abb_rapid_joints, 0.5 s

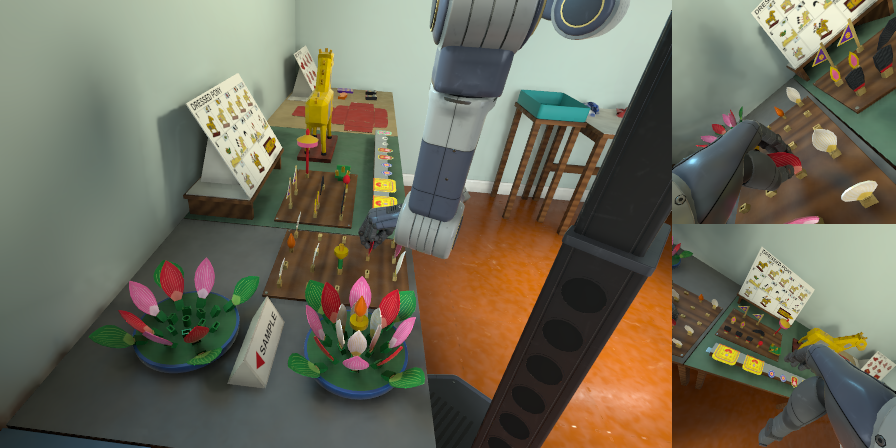R joints 0 105 99 110 -74 -103 -133, 362 -401 400, 0 0 -100, 91 42 0, 96, tips 15 -12 123, 21 106 124, 4 106 125, -13 107 122, -28 104 102. L joints -55 8 -15 64 -46 -92 115, 336 8 53, 20 16 -97, -76 -60 -25, 1, tips 15 -39 125, 24 -56 126, 6 -55 126, -10 -41 64, -21 -39 58. Torso joints 707. Base. Camera -132 666 604, 57 -63 -53, -72 -69 5
T_ROB_R: MoveAbsJ [-0.2,104.8,98.5,110.2,-74.1,-102.7,-132.7], vmax, fine, tool0;
T_ROB_R: g_MoveTo 96.0;
T_ROB_R: Set_thumb [15.0,-12.0,123.1];
T_ROB_R: Set_index [21.1,105.7,124.2];
T_ROB_R: Set_middle [4.0,106.3,125.3];
T_ROB_R: Set_ring [-12.5,106.7,121.6];
T_ROB_R: Set_little [-28.1,104.4,102.2];
T_ROB_L: MoveAbsJ [-55.3,8.1,-15.4,64.1,-46.1,-92.1,115.4], vmax, fine, tool0;
T_ROB_L: g_MoveTo 0.9;
T_ROB_L: Set_thumb [14.9,-39.3,124.6];
T_ROB_L: Set_index [23.9,-55.7,125.7];
T_ROB_L: Set_middle [6.2,-54.7,125.7];
T_ROB_L: Set_ring [-9.5,-40.8,63.9];
T_ROB_L: Set_little [-21.1,-39.2,57.7];
Set_torso [706.8];
Set_base [0.0,0.0,0.0];

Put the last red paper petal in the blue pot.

T_ROB_R: Set_thumb [14.9,-12.0,123.1];
T_ROB_L: MoveAbsJ [-54.9,7.3,-15.3,67.2,-46.6,-93.4,113.5], vmax, fine, tool0;
T_ROB_L: g_MoveTo 0.0;
T_ROB_L: Set_thumb [15.7,-44.7,123.7];
T_ROB_L: Set_index [23.2,-53.8,124.9];
T_ROB_L: Set_middle [6.0,-51.4,124.5];
T_ROB_L: Set_ring [-9.6,-40.3,62.7];
T_ROB_L: Set_little [-21.4,-39.2,56.4];
Set_base [0.0,-0.1,0.0];
